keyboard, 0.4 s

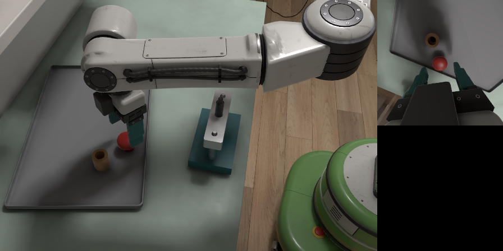R -112 579 479, -1 100 0, -62 0 79, 66. Base. Camera 647, 2 76 64, 100 -2 0

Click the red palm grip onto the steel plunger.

> a2 f19 s1 q1 l1 x12
